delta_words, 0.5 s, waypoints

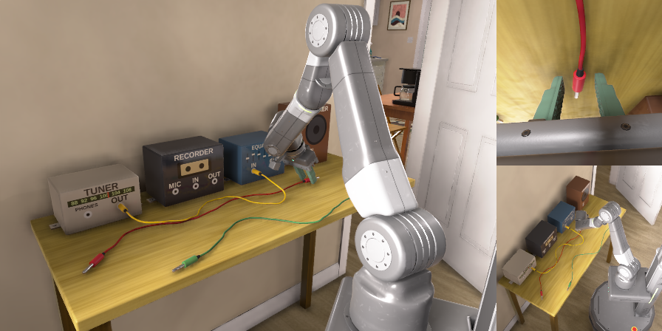R 197 429 1117, 41 84 36, -66 0 75, 35. Camera 446, 0 33 94, 100 -1 0

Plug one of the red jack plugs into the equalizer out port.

R right 0 ccw 1 close 35
